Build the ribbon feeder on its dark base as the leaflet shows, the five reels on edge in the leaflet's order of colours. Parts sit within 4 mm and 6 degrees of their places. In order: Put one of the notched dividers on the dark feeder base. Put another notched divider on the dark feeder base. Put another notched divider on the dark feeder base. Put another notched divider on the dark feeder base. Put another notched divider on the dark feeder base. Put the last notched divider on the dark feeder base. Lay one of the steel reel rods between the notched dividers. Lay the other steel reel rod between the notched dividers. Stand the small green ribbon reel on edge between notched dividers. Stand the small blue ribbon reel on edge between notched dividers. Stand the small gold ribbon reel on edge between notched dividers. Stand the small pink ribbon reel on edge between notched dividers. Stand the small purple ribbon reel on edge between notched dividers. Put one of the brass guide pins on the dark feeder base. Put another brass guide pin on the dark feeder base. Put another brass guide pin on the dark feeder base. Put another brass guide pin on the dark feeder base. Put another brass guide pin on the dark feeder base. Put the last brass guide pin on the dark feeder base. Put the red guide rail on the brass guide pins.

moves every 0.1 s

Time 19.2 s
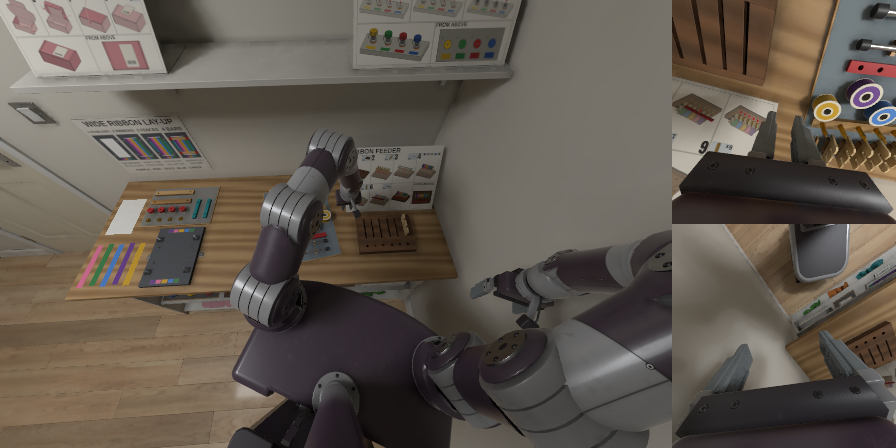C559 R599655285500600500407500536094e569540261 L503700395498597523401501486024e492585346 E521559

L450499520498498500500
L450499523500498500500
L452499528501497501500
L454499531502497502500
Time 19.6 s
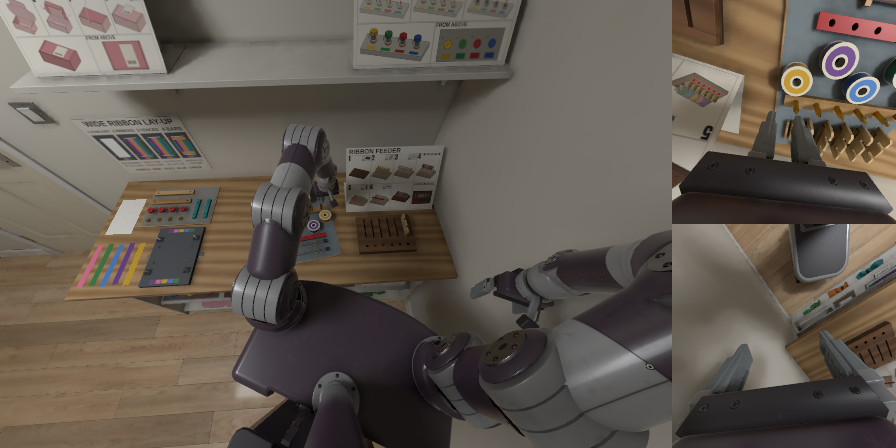C559 R599655285500600500407500536094e569540261 L484700404497597522401501483024e478587353 E521559

L458499536504498502500
L461499539506498502500
L464499542507497502500
L469500543508498502500
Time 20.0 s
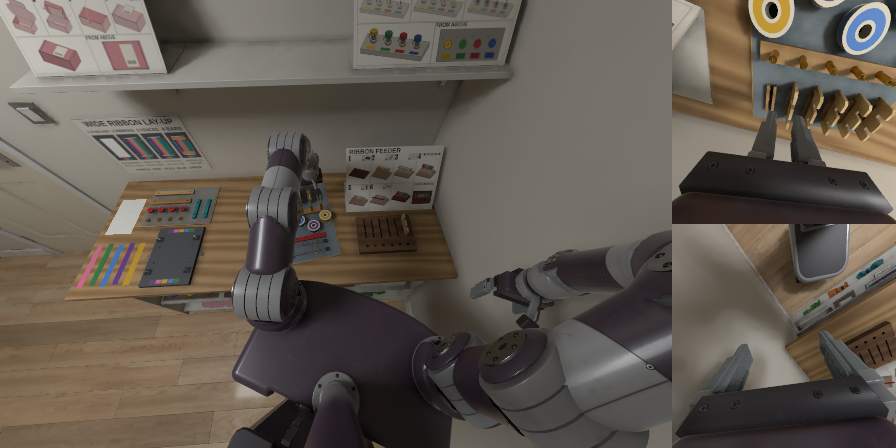C559 R599655285500600500407500536094e569540261 L465700424494595529402500479024e467594357 E521559

L478507532506499502500
L487515518504499501500
L495516508503499501500
L499513502
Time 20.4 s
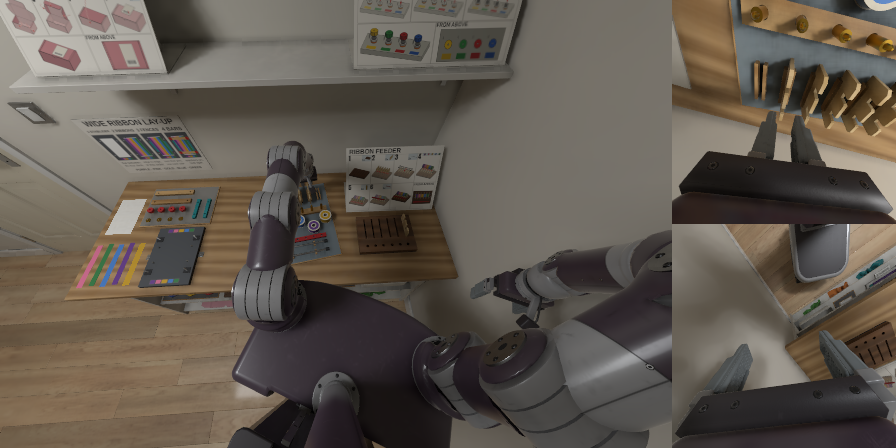C559 R599655284500600500407500536094e569540261 L460707431492594534403500477024e464605359 E521559

L501508500
hold
hold
hold
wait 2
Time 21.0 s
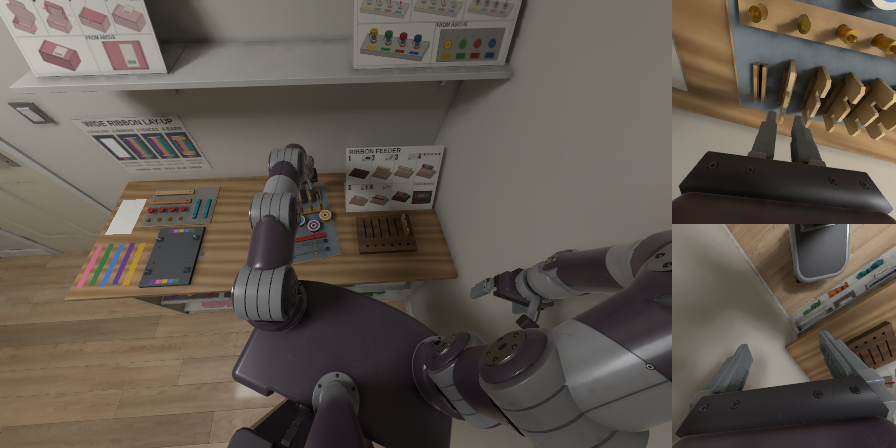C559 R599655284500600500407500536094e569540261 L460708431492594534403500477024e464608360 E521559

L502499498
hold
hold
hold
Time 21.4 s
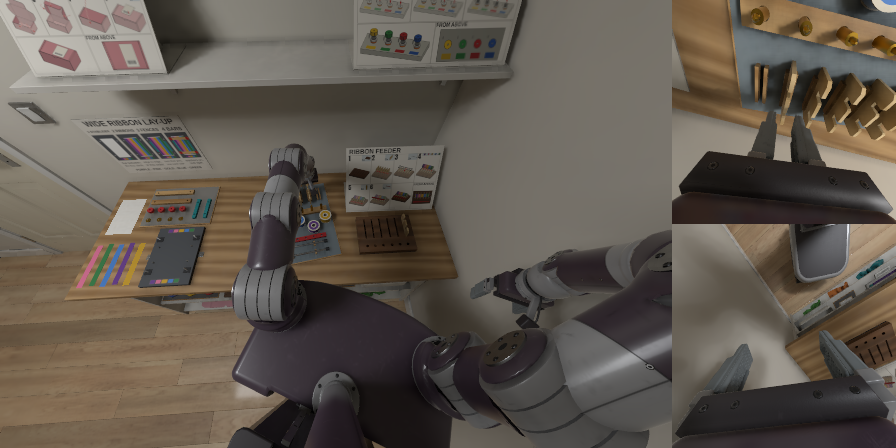C559 R599655284500600500407500536094e569540261 L461708431492594534403500477024e464607360 E521559

L500506499
L499514498
L499518498
L500518499500500500500
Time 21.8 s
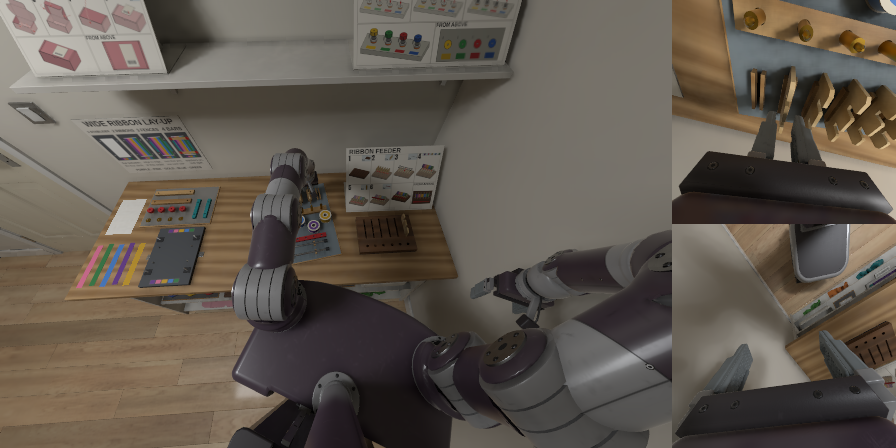C559 R599655284500600500407500536094e569540261 L460713431492594534403500477024e464613360 E521559

L500514499
L500510499
L500505499
hold
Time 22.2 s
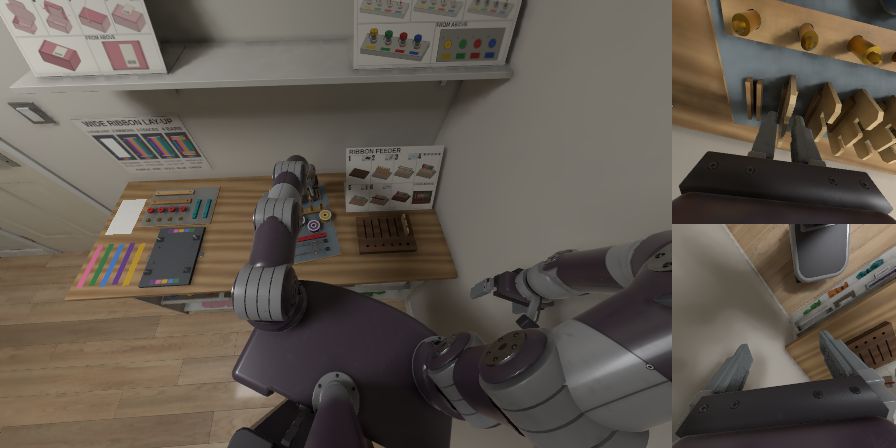C559 R599655284500600500407500536094e569540261 L461719431492594534403500477024e464618359 E521559

hold
L500499498500500500476
hold
hold
hold
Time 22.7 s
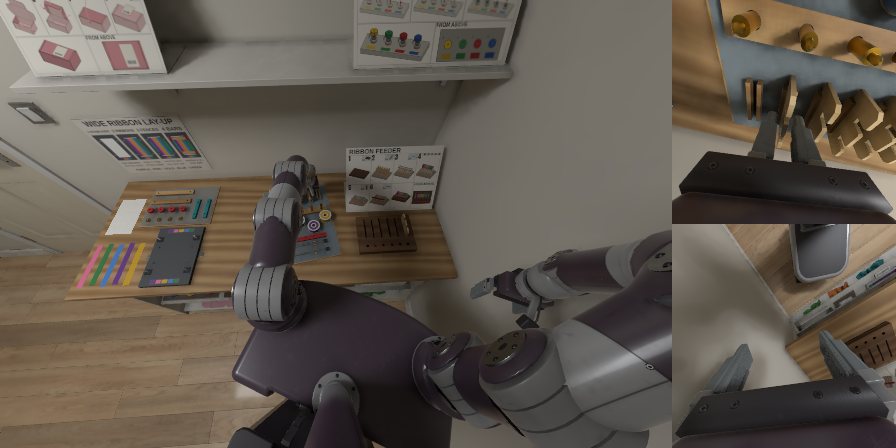C559 R599655284500600500407500536094e569540261 L461719431492594534403500477024e464618359 E521559

hold
hold
hold
hold
L500497499
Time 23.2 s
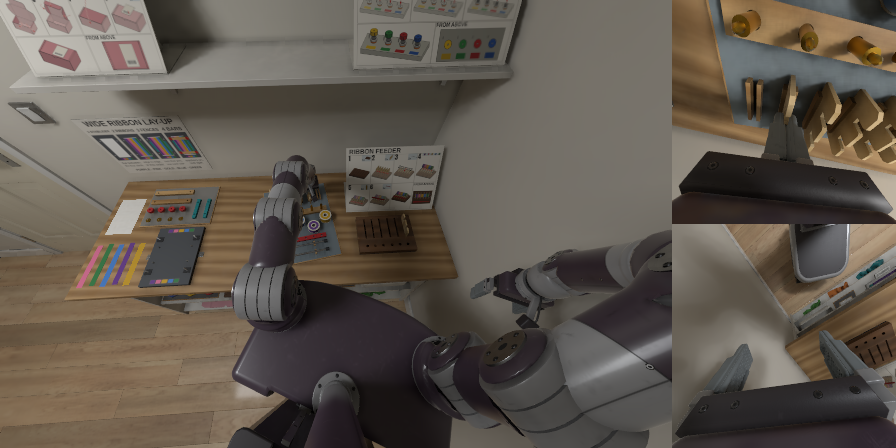C559 R599655284500600500407500536094e569540261 L461719431492594534403500477005e464618359 E521559

L500487499
L500476499
L501468497499500500500
L504464493498500500500
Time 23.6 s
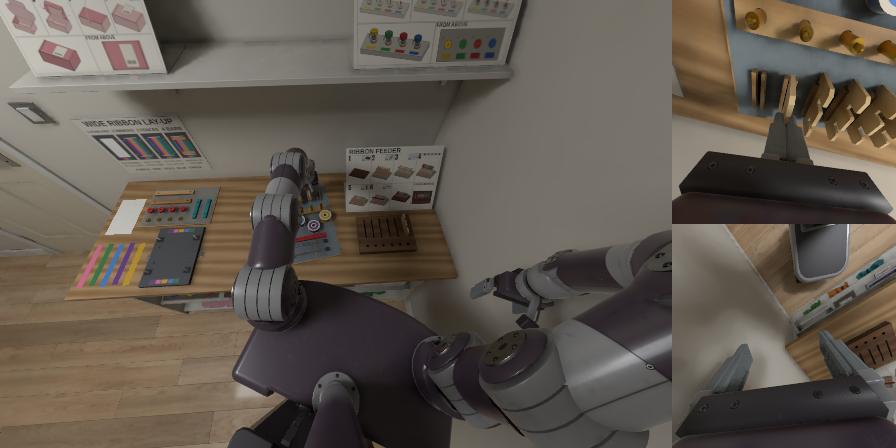C559 R599655284500600500407500536094e569540261 L461710430492594534403500477005e464609359 E521559

L511466483496501499500
L518473472494502499500
L525483462492502498500
L531491457490502498500
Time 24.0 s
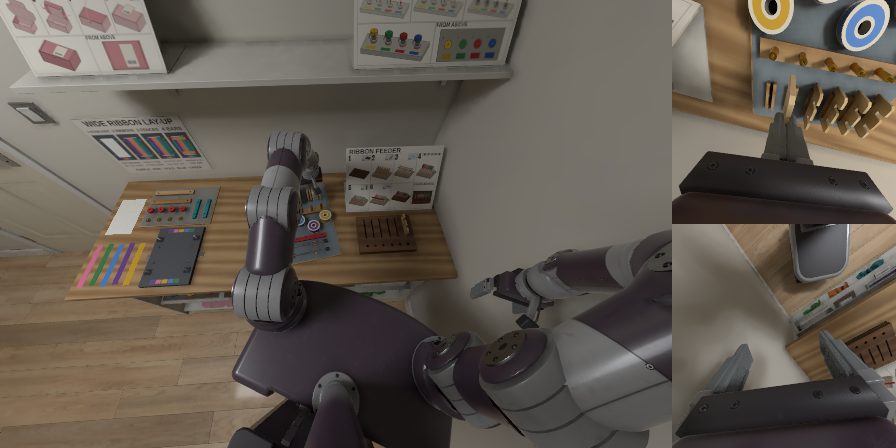C559 R599655284500600500407500536094e569540261 L468699419494596527402500479005e468592357 E521559

L535495458491503498500
L539496461493503498500
L542497465495503499500
L544497468496502499500
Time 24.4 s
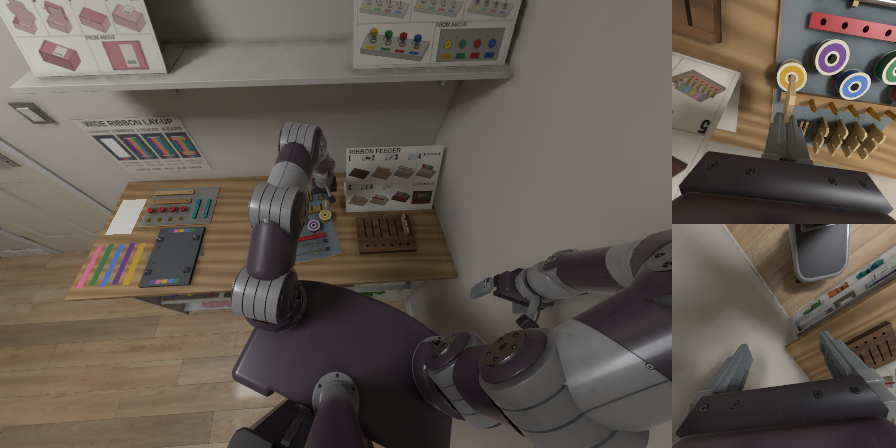C559 R599655285500600500407500536094e569540261 L485697403497598518401500483005e478585352 E521559

Re500501500 L546497472497502499500e531491492
L547497476499503500500
L549498479
L550498481501502499500
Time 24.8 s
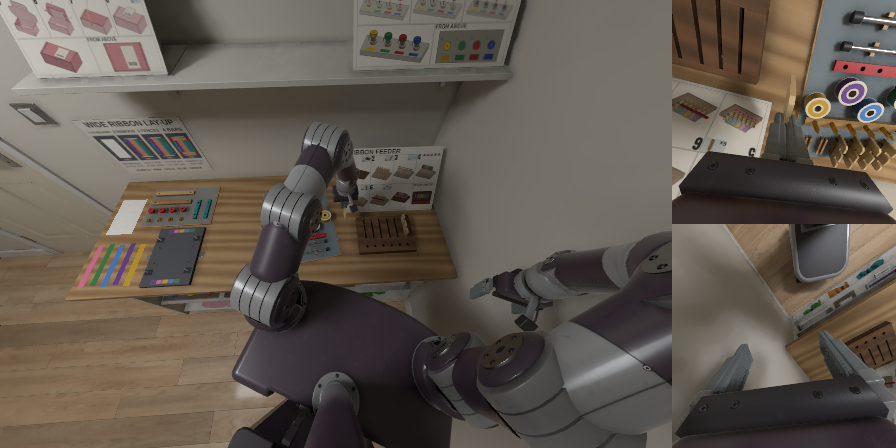C559 R599656285500600500407500536094e569541261 L506697393497599516401499486005e492583347 E521559

L550498484503502499500
L551498486504502500500
L551498488504502500500
L551497491504502500500
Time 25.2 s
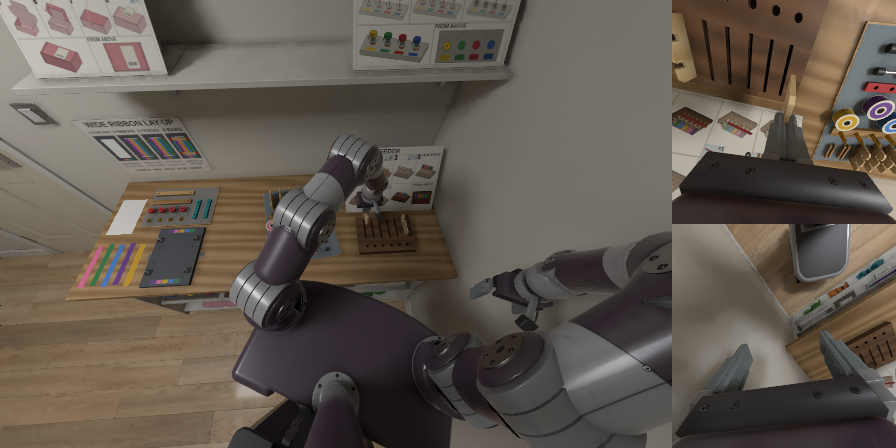C559 R599656285500600500407500536094e568541261 L528696387497598521401499489005e505585340 E521559

L551497493505502499500
L551498494506502499500
L550499495507502500500
L549500496507502500500
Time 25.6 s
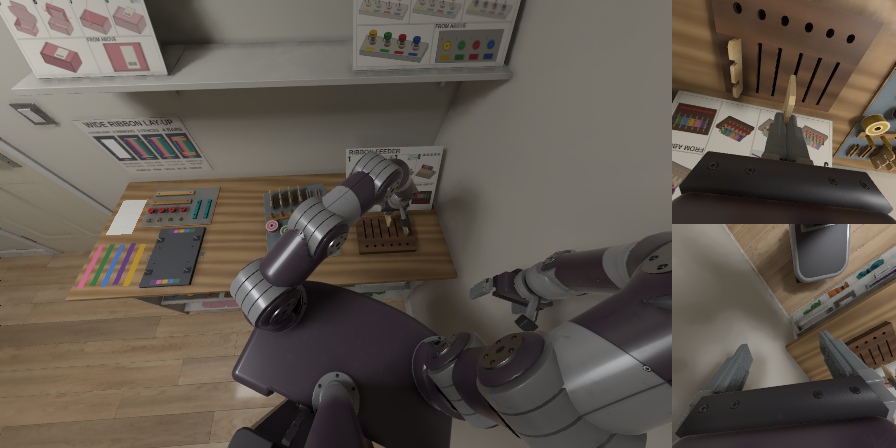C559 R599656285500600500407500536094e568541261 L551696384497595530400500491005e517592333 E521559

L538511496505502499500
L526523497503502499500
L512529499502501499500
L503528500
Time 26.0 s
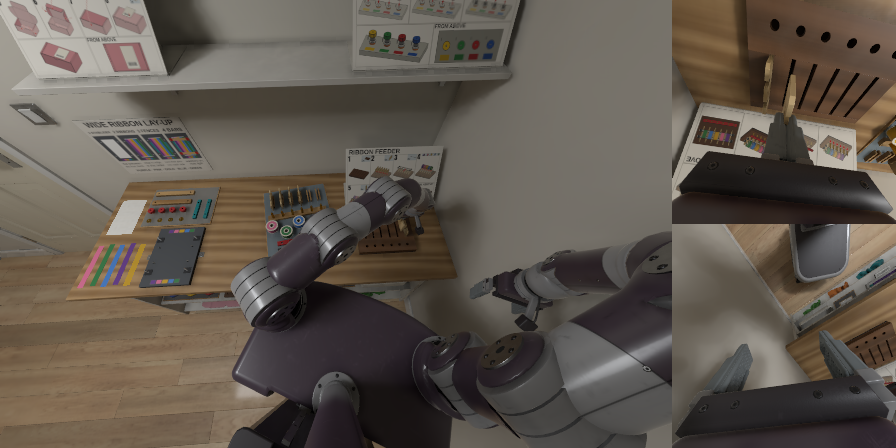C559 R598656285500600500407500536094e568541261 L564704383498594534400500493005e523606330 E521559

L498523500
L498516500
L498508500
hold
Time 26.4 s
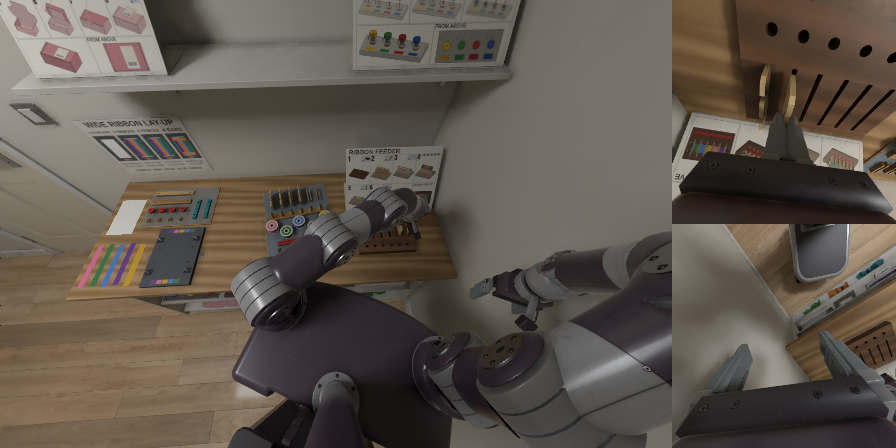C559 R598656285500600500407500536094e568541261 L564712383498594535400501493005e523613330 E521559

hold
hold
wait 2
L498499500
L497499500
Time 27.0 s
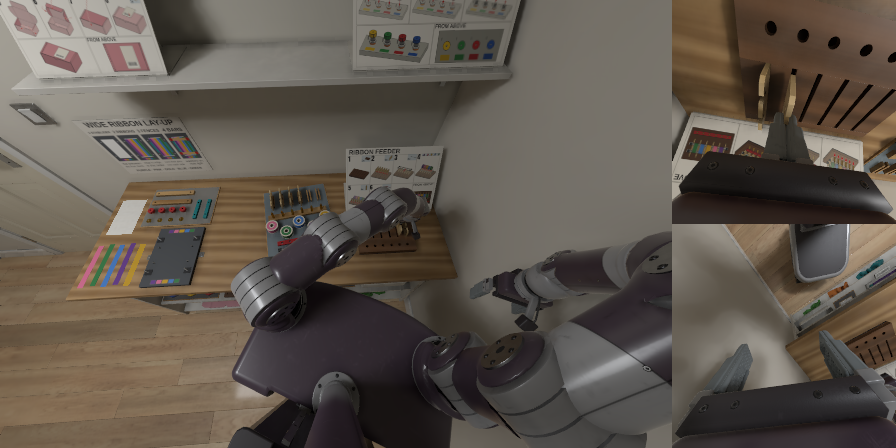C559 R598656285500600500407500536094e568541261 L564712384498594535400501494005e523613330 E521559

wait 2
L499499499
hold
L499503498
L499506498500500501500
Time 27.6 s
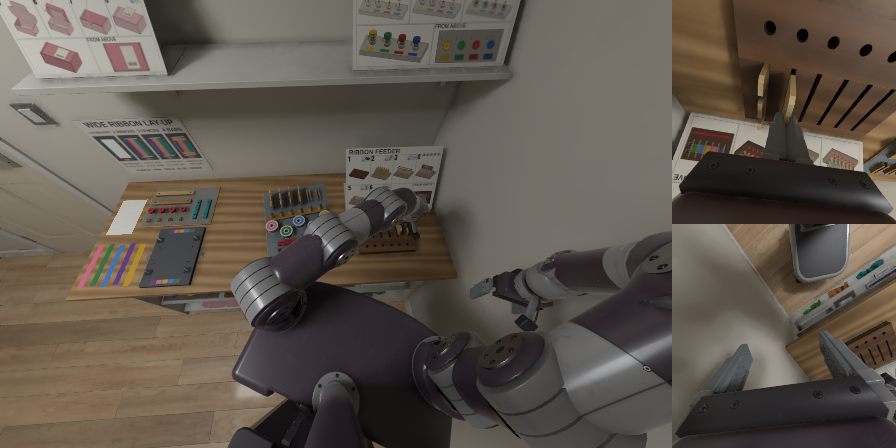C559 R598656285500600500407500536094e568541261 L563712384498594535400501494005e523614330 E521559

L499507498
L499507499
L499508500
L499509500
